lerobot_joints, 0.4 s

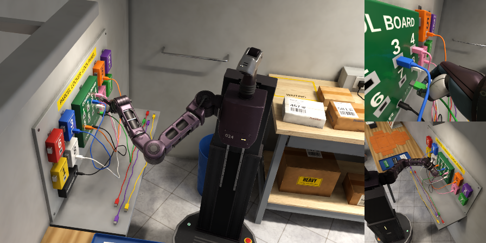R joints 63 22 83 114 -75 -66 52, 103 -633 1093, 9 -56 -82, -99 -16 1, 4, tips 14 27 105, 13 51 105, 5 37 55, -8 35 49, -19 34 44. Torso joints 741. Base. Camera 1429 54 2152, -79 -18 -59, -28 96 8
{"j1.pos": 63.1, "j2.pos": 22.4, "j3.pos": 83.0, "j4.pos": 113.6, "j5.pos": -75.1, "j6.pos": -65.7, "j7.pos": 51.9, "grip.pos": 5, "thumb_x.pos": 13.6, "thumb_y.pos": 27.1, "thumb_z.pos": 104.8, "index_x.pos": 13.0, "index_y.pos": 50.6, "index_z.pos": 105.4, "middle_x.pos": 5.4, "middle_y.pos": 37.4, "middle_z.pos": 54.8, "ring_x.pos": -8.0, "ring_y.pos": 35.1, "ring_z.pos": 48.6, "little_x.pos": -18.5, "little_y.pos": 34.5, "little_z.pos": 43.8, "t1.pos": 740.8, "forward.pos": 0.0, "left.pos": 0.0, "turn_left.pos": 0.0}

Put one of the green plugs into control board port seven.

{"j1.pos": 62.8, "j2.pos": 23.8, "j3.pos": 82.3, "j4.pos": 110.0, "j5.pos": -77.8, "j6.pos": -66.0, "j7.pos": 52.9, "grip.pos": 0, "thumb_x.pos": 13.6, "thumb_y.pos": 36.6, "thumb_z.pos": 101.9, "index_x.pos": 15.0, "index_y.pos": 41.2, "index_z.pos": 102.4, "middle_x.pos": 5.3, "middle_y.pos": 37.5, "middle_z.pos": 54.5, "ring_x.pos": -8.1, "ring_y.pos": 35.2, "ring_z.pos": 48.4, "little_x.pos": -18.3, "little_y.pos": 34.4, "little_z.pos": 43.8, "t1.pos": 740.8, "forward.pos": 0.0, "left.pos": -0.3, "turn_left.pos": 0.0}
